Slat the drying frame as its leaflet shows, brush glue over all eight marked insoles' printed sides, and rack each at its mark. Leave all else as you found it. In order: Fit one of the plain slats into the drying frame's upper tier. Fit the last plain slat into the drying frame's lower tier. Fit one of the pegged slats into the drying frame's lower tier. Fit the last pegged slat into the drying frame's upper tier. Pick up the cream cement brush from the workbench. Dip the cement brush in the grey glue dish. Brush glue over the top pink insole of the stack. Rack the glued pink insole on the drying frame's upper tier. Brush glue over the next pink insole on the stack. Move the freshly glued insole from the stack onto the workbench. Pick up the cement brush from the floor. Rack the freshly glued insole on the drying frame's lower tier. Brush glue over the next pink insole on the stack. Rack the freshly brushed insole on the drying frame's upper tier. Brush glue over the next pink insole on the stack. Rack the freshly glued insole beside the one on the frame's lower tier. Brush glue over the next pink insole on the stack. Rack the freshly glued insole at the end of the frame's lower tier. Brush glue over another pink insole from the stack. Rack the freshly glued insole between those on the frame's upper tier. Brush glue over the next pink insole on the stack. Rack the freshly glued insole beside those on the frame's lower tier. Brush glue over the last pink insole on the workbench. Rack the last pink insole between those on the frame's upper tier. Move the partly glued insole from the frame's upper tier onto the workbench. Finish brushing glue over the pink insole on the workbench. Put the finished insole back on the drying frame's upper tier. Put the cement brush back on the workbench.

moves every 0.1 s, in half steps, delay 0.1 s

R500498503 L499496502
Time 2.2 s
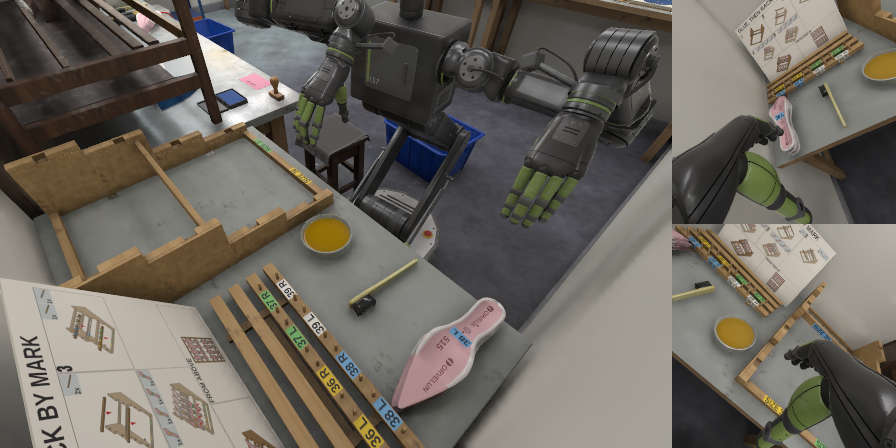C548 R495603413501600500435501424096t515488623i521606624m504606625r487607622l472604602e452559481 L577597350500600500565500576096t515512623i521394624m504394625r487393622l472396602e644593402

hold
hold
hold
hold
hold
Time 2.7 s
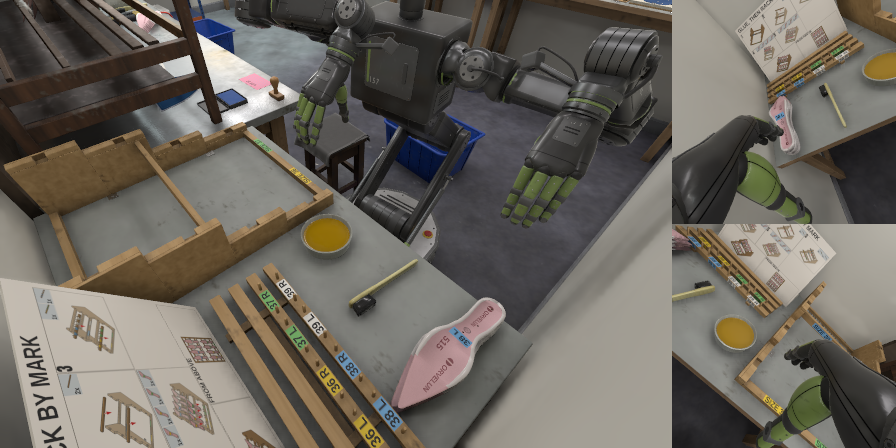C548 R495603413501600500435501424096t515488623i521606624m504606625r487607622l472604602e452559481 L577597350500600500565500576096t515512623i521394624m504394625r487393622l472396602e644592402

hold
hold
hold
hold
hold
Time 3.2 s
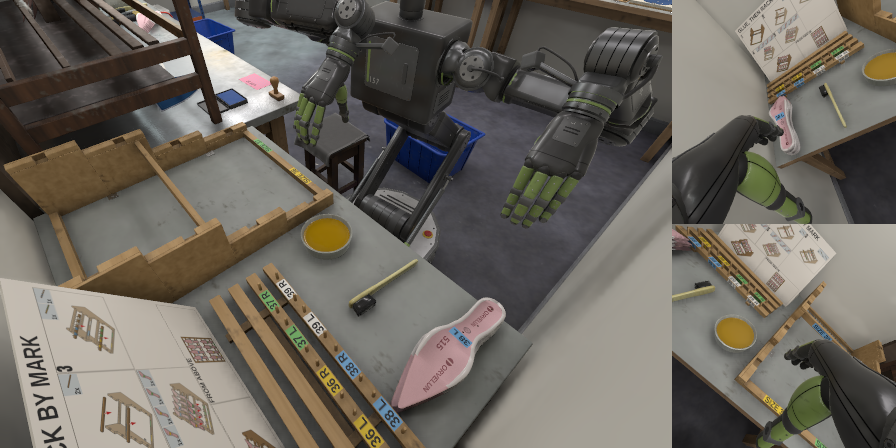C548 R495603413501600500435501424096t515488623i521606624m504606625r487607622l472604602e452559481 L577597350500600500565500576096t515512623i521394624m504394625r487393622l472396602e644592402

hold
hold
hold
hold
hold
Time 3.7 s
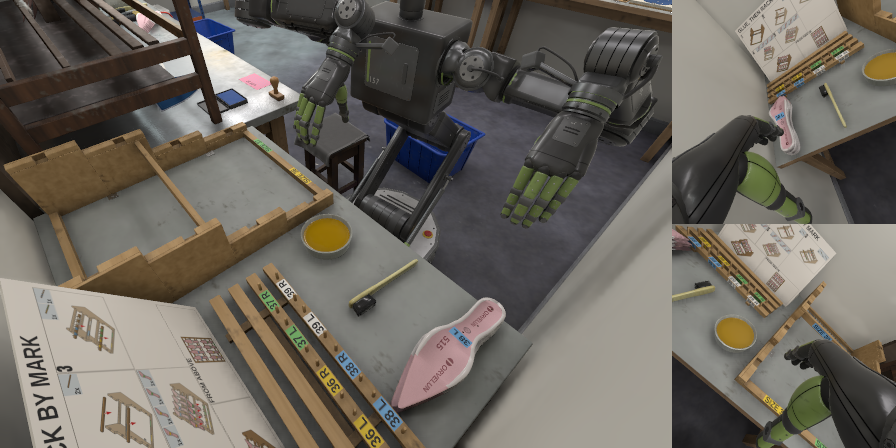C548 R495603413501600500435501424096t515488623i521606624m504606625r487607622l472604602e452559481 L577597350500600500565500576096t515512623i521394624m504394625r487393622l472396602e644592402

hold
hold
hold
hold
hold
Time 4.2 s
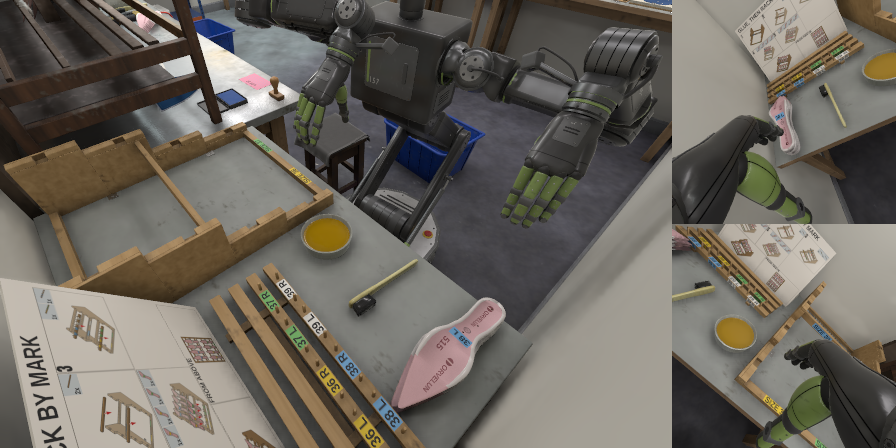C548 R495603413501600500435501424096t515488623i521606624m504606625r487607622l472604602e452559481 L577597350500600500565500576096t515512623i521394624m504394625r487393622l472396602e644592402

hold
hold
hold
hold
hold
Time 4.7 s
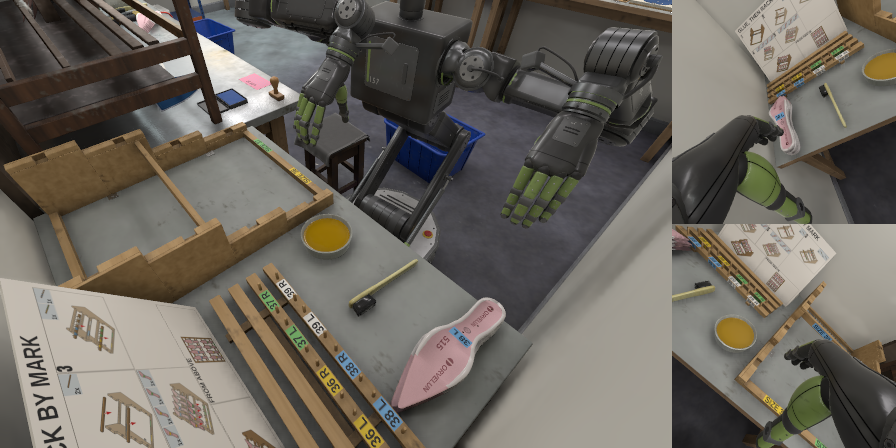C548 R495603413501600500435501424096t515488623i521606624m504606625r487607622l472604602e452559481 L577597350500600500565500576096t515512623i521394624m504394625r487393622l472396602e644592402

hold
hold
hold
hold
hold
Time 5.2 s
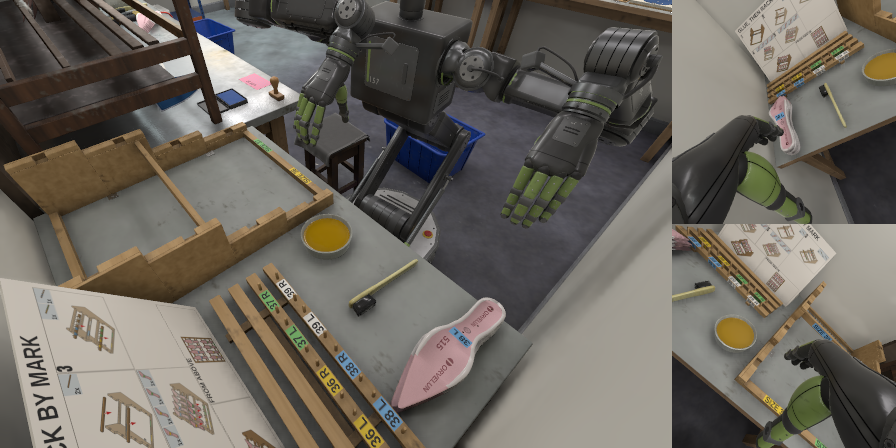C548 R495603413501600500435501424096t515488623i521606624m504606625r487607622l472604602e452559481 L577597350500600500565500576096t515512623i521394624m504394625r487393622l472396602e644592402

hold
hold
hold
hold
hold
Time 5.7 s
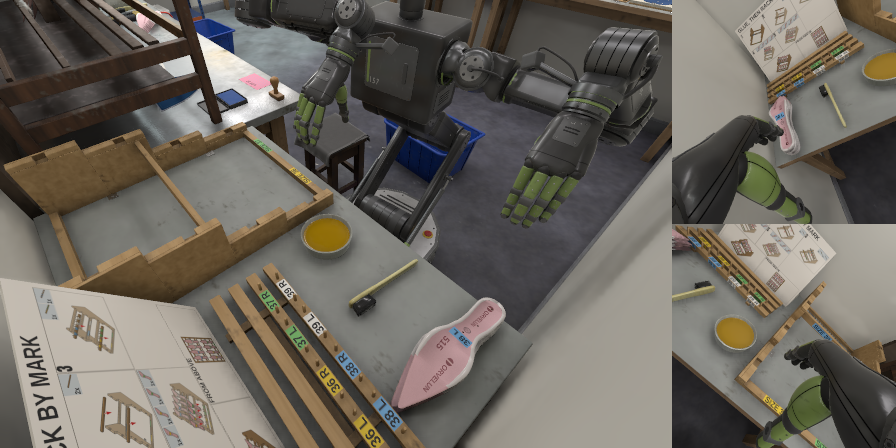C548 R495603413501600500435501424096t515488623i521606624m504606625r487607622l472604602e452559481 L577597350500600500565500576096t515512623i521394624m504394625r487393622l472396602e644592402

hold
hold
hold
hold
hold
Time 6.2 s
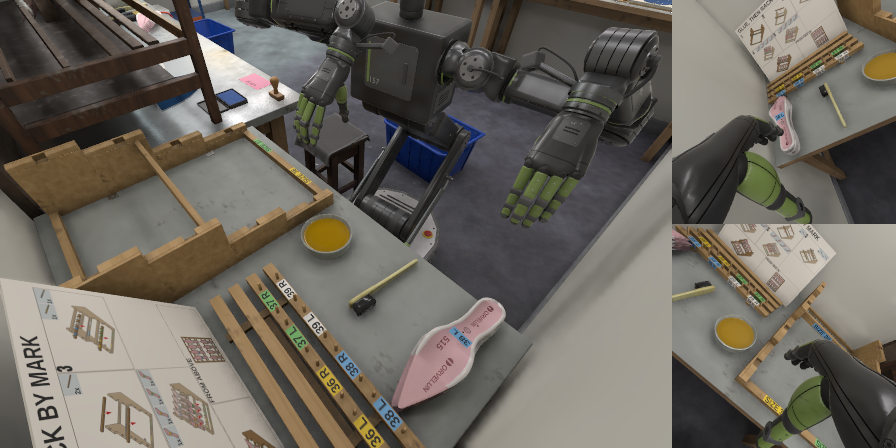C548 R495603413501600500435501424096t515488623i521606624m504606625r487607622l472604602e452559481 L577597350500600500565500576096t515512623i521394624m504394625r487393622l472396602e644592402

hold
hold
hold
hold
hold
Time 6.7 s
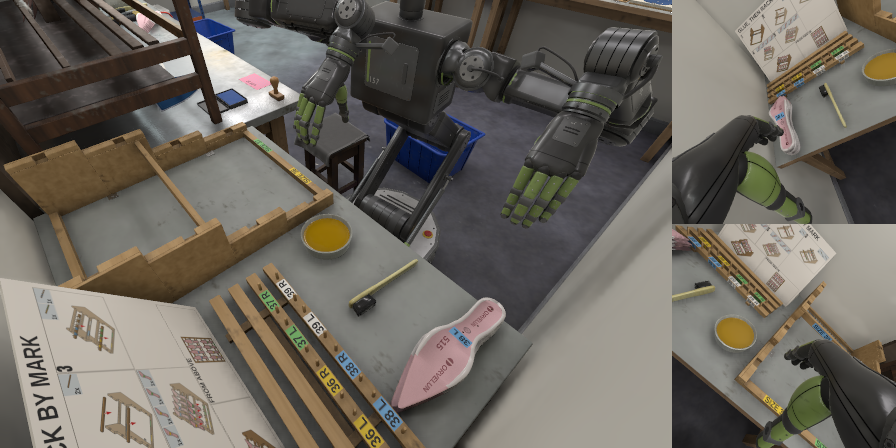C548 R495603413501600500435501424096t515488623i521606624m504606625r487607622l472604602e452559481 L577597350500600500565500576096t515512623i521394624m504394625r487393622l472396602e644592402

hold
hold
hold
hold
hold
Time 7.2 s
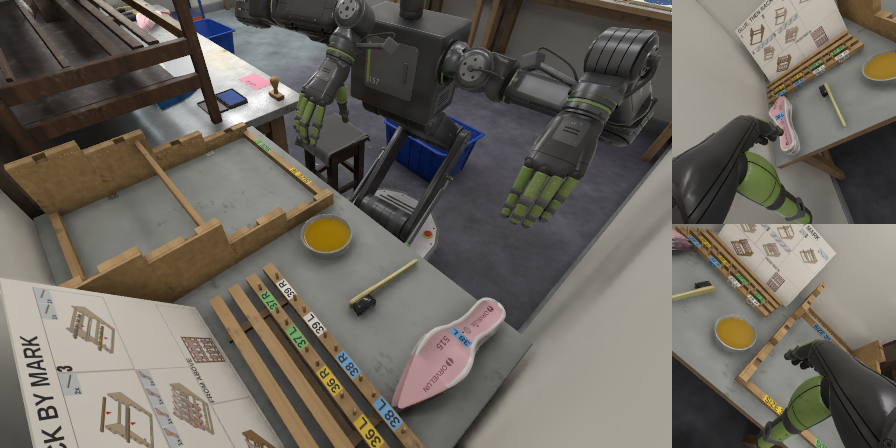C548 R495603413501600500435501424096t515488623i521606624m504606625r487607622l472604602e452559481 L577597350500600500565500576096t515512623i521394624m504394625r487393622l472396602e644592402

hold
hold
hold
hold
hold
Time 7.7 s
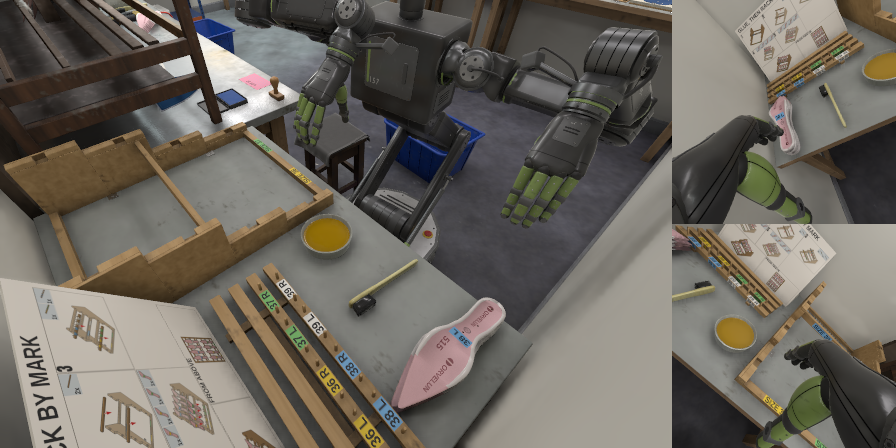C548 R495603413501600500435501424096t515488623i521606624m504606625r487607622l472604602e452559481 L577597350500600500565500576096t515512623i521394624m504394625r487393622l472396602e644592402

hold
hold
hold
hold
hold
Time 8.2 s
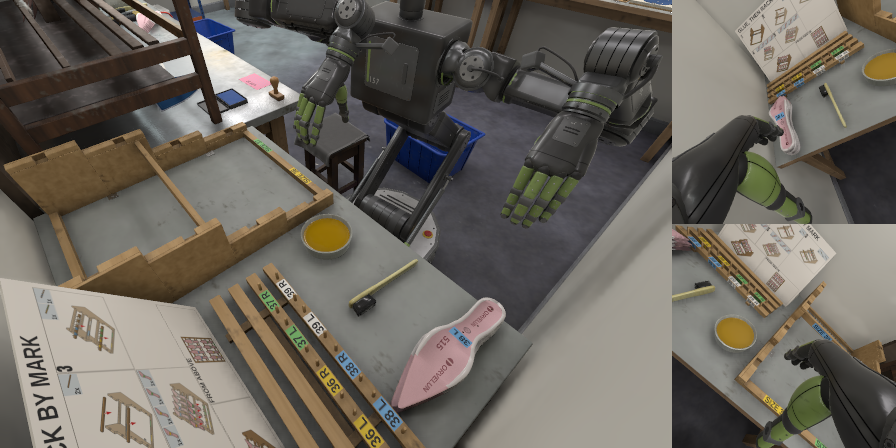C548 R495603413501600500435501424096t515488623i521606624m504606625r487607622l472604602e452559481 L577597350500600500565500576096t515512623i521394624m504394625r487393622l472396602e644592402

hold
hold
hold
hold
hold
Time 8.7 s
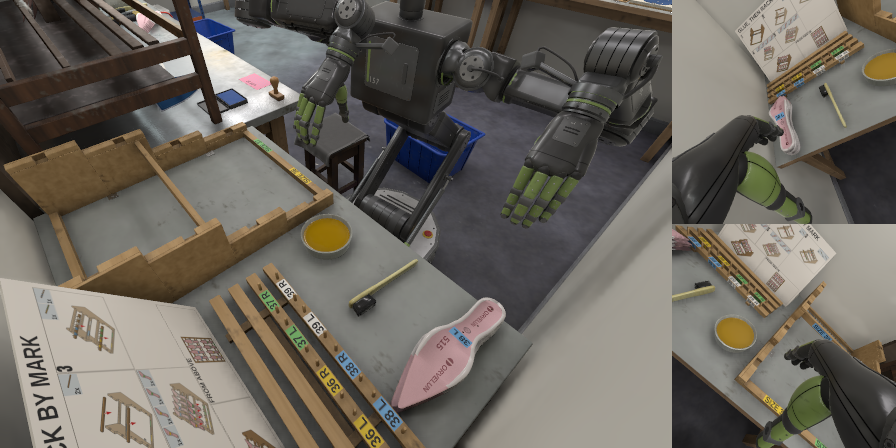C548 R495603413501600500435501424096t515488623i521606624m504606625r487607622l472604602e452559481 L577597350500600500565500576096t515512623i521394624m504394625r487393622l472396602e644592402

hold
hold
hold
hold
hold
